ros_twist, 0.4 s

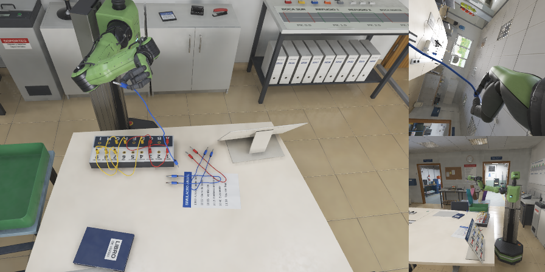R 299 -681 724, -55 -83 -10, 76 -55 35, 3, tips 17 33 107, 19 58 108, 7 45 63, -10 43 56. Base. Camera 588 -1351 1358, -2 64 -77, 99 13 8

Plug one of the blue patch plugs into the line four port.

twist: {linear: {x: 0.002, y: 0.002, z: -0.001}, angular: {x: 0.00, y: 0.00, z: 0.00}}
gripper: {position: 0.000}
thumb: {thumb_x: 0.000, thumb_y: 0.000, thumb_z: 0.000}
index: {index_x: 0.000, index_y: 0.000, index_z: 0.000}
middle: {middle_x: 0.000, middle_y: 0.000, middle_z: 0.000}
ring: {ring_x: 0.000, ring_y: 0.000, ring_z: 0.000}
cmd_vel: {linear: {x: 0.000, y: 0.000}, angular: {z: 0.318}}
